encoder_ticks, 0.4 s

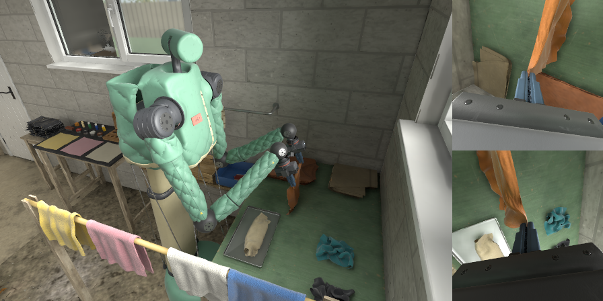R joints 15 0 -48 115 -8 -108 -45, 583 136 1033, 42 -1 -91, 91 0 42, 2. L joints -4 9 10 130 12 -102 -92, 584 358 1034, 41 0 -91, -91 0 -41, 3. Torso joints 944. Base. Camera 765 -1029 1974, -37 77 -53, 92 40 -6
2214,2045,1503,3351,1952,821,1535,2,2004,2147,2159,3522,2187,889,1003,3,944,0,0,2048

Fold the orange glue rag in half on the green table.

2219,2047,1514,3323,1965,846,1530,4,2011,2147,2153,3491,2181,911,997,4,944,0,0,2048
